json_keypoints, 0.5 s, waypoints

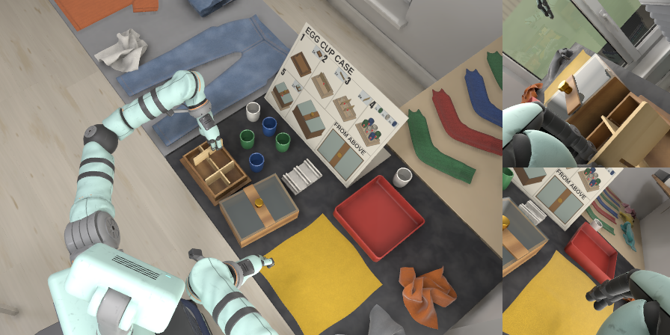R 405 9 198, 0 0 -100, 100 0 0, 81, tips 13 -10 103, 18 89 104, 3 90 105. L 489 405 109, 1 -9 -100, -17 98 -9, 0, tips 14 -34 104, 17 -45 105, 5 -45 105. Base. Camera 312 -190 1228, 20 39 -90, 89 -46 0
{"right": {"points": [405.3, 9.0, 317.9, 354.7, 8.9, 198.0, 455.3, 8.9, 197.8], "thumb": [12.6, -10.4, 103.3], "index": [17.8, 89.0, 104.3], "middle": [3.4, 89.6, 105.3]}, "left": {"points": [487.4, 415.4, 228.6, 487.2, 414.9, 108.2, 490.6, 395.3, 109.9], "thumb": [13.6, -34.2, 104.3], "index": [17.0, -44.8, 105.4], "middle": [5.5, -44.7, 104.9]}, "base": [0.0, 0.0, 0.000]}

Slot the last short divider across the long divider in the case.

{"right": {"points": [405.3, 9.1, 317.9, 354.6, 8.9, 198.0, 455.2, 8.9, 197.7]}, "left": {"points": [486.7, 414.8, 220.2, 486.5, 415.3, 99.8, 489.8, 395.7, 101.4], "thumb": [17.1, -59.3, 92.1], "index": [15.6, -26.7, 96.6], "middle": [4.5, -35.6, 100.2]}}
